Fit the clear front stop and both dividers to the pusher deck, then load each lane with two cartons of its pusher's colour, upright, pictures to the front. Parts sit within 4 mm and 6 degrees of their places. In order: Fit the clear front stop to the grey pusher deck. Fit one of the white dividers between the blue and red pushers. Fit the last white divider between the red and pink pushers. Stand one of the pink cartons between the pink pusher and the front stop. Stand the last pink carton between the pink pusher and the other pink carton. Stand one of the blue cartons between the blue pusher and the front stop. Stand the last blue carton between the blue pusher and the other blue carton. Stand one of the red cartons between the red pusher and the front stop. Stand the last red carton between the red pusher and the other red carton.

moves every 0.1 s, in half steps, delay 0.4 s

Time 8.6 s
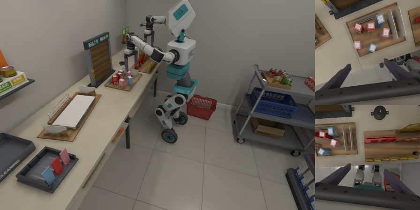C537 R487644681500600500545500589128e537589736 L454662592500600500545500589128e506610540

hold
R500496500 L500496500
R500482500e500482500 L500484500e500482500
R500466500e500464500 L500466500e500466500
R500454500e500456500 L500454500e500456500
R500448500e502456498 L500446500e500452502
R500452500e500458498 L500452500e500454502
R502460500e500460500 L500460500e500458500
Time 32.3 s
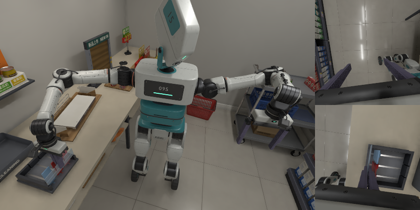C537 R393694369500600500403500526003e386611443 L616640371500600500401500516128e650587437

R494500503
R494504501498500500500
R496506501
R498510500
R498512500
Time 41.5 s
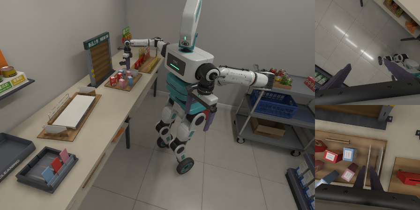C537 R437695652501600500527500596018e511624662 L557639405500600500448500585128e629587422

R500512500
R500504500
hold
R500500500500500500482
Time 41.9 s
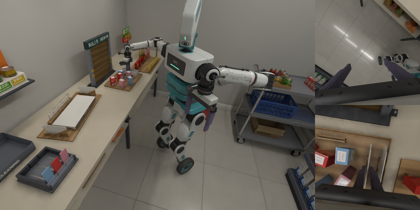C537 R437705652501600500527500596018e510623662 L557640405500600500448500585128e629587422

hold
hold
hold
hold
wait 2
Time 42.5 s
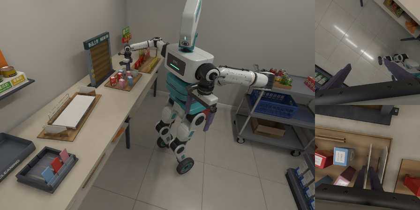C537 R437706652500600500527500596017e510623661 L557640405500600500448500585128e629587422

hold
R500490500e508510501
R500476500e506506501
R500454500e511500502
R502432500e504498501
R500416500e504496501
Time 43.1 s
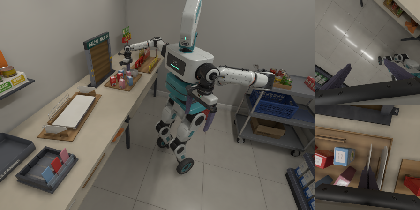C537 R437706652500600500527500596002e510623661 L557640405500600500448500585128e629587422

R500408500e498494500
R500414500e494496499
R500424500
R500446500
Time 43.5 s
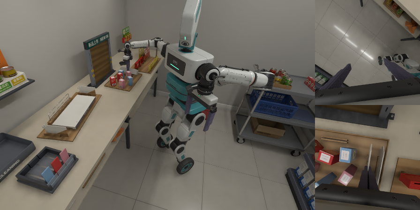C537 R437697652500600500527500596002e511624662 L557639405500600500448500585128e629587422

R500468500
hold
R500498500
hold
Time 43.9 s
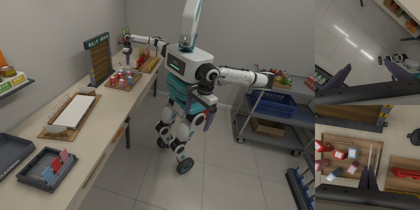C537 R437676652500600500527500596002e510623662 L557640405500600500448500585128e629587422

hold
hold
R497498494500508500500
R494498489500520500500
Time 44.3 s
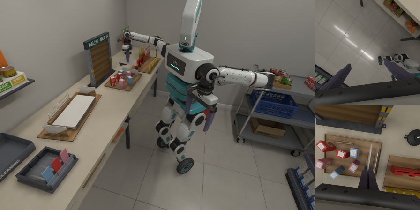C537 R437674652500600500527500596002e510622662 L557640405500600500448500585128e629587422

R492496481500530500500
R490496477500534500500
R490496477500538500500
R490496477498538502500
R490496477498538502500
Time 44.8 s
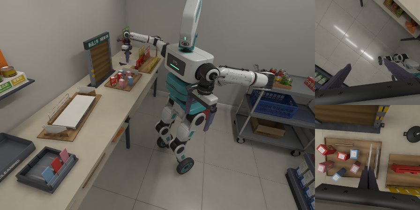C537 R436674651500600500536500593002e509622661 L557640405500600500448500585128e629587422

R492496477500538500500
R492496477500538500500
R492498477500538500500
R490498477500538500500
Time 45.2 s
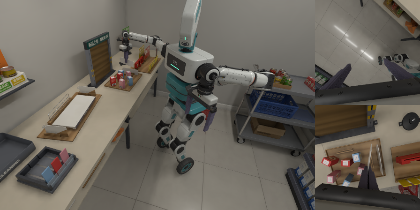C537 R434673646500600500561500579002e506621661 L557640405500600500448500585128e629587422

R490496477500538500500
R490496479498540500500
R490496477498540500500
R490496477500538500500e484504493
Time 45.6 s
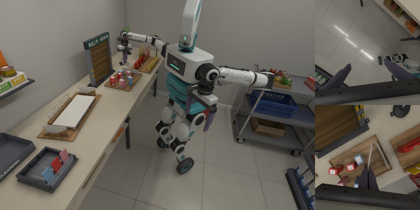C537 R432672640500600500583500555002e503620660 L557640405500600500448500585128e629587422

R492496477500538500500
R492496477500538500500
R492498479500538500500
R490498477500538500500
